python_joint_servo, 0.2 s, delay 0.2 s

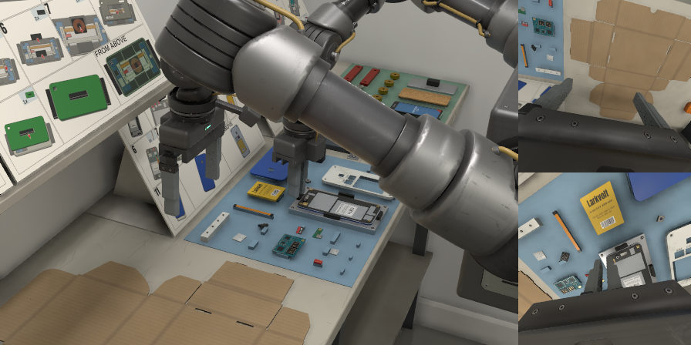R joints 105 23 -122 106 -61 7 2, 504 -189 53, 0 0 -100, -18 -98 0, 9. L joints 120 17 -114 96 -73 27 167, 537 146 215, 0 0 -100, 0 100 0, 110. Torso joints 702. Base. Camera 18 1048 823, 36 -79 -49, -90 -43 4
right.servo_j([1.840, 0.399, -2.128, 1.854, -1.071, 0.118, 0.027])
right.gripper.move(0.009)
left.servo_j([2.096, 0.293, -1.985, 1.675, -1.269, 0.472, 2.920])
left.gripper.move(0.110)
torso.move(0.702)
base.move(0.000, 0.000, 0.000)

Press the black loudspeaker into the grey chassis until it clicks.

right.servo_j([1.778, 0.242, -2.047, 1.670, -1.127, 0.159, 0.585])
right.gripper.move(0.021)
left.servo_j([2.094, 0.294, -1.985, 1.678, -1.268, 0.470, 2.922])
